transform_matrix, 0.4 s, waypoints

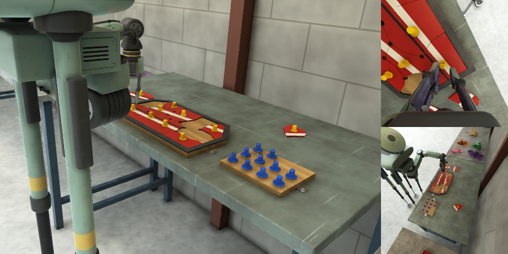R 515 322 69, 0 0 -100, -83 56 0, 24. Base. Camera -132 -711 446, 63 68 -37, 75 -66 6
matrix: -0.564 -0.826 0.000 0.515 -0.826 0.564 0.000 0.322 0.000 0.000 -1.000 0.069; gripper: 0.024
base: 0.000 0.000 0.000

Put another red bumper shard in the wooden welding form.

matrix: -0.114 -0.993 0.000 0.533 -0.993 0.114 0.000 0.477 -0.001 0.000 -1.000 0.068; gripper: 0.033
